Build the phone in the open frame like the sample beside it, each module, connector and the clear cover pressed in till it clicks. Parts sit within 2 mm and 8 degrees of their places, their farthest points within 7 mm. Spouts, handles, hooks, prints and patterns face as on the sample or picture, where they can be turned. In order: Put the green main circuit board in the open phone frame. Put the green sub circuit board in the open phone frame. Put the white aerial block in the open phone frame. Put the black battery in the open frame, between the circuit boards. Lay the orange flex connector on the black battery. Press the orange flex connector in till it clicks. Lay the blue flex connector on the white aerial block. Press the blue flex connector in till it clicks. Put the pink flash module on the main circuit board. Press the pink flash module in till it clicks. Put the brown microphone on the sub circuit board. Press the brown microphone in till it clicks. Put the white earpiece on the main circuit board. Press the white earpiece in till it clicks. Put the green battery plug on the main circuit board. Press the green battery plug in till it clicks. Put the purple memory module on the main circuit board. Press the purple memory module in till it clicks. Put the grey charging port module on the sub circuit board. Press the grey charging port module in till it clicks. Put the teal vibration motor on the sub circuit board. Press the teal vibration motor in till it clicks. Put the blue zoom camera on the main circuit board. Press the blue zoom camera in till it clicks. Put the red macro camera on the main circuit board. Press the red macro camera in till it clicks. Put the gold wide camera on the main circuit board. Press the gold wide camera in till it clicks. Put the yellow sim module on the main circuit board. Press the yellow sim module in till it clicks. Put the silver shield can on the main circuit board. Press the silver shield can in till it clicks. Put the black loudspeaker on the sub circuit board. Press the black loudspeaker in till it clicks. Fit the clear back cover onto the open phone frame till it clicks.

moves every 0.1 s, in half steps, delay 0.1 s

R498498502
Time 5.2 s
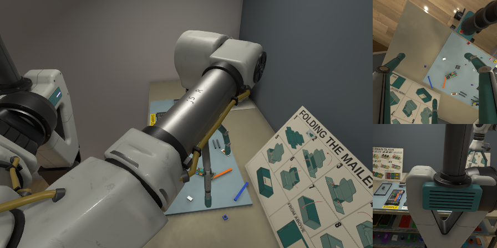C538 R505606338500600500487500599175t500404700i583548700m417548700e464547260

B500504500
B499513500
B498526500
B497540499
B496552499
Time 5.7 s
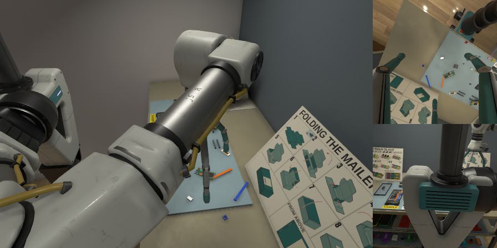C538 R504606342500600501487499599175t500404700i583548700m417548700e463546266

B495560499
B495564500
B495566499
B495564499
B495560499
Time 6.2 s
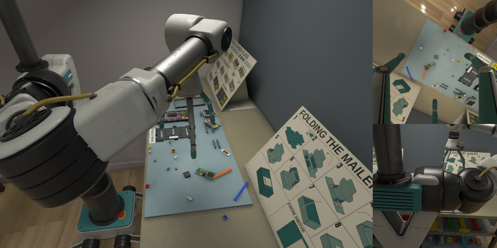C538 R497606377500600500487500599175t500404700i583548700m417548700e457546297

B495553500
B496544500
B497533500
B499520500
B500508500
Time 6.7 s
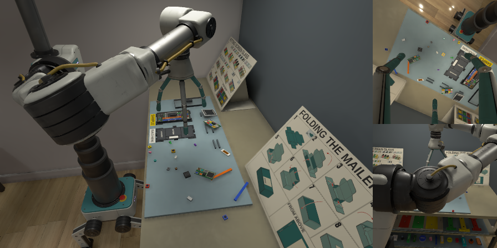C538 R492606399500600500487500599175t500404700i583548700m417548700e450547320

hold
hold
hold
hold
hold
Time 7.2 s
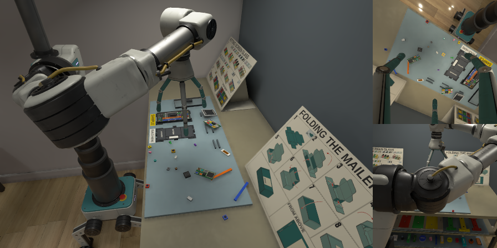C538 R492606398500600500488500599175t500404700i583548700m417548700e450547321

hold
hold
hold
hold
hold
R496494502
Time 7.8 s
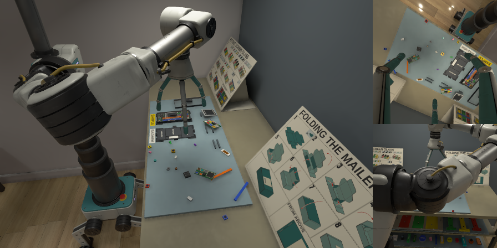C538 R492606399500600500487500599175t500404700i583548700m417548700e450547323

R496484502e502506496
R496470502e502500496
R496456502e502490498
R496446502e502480500
R496434502e502472502
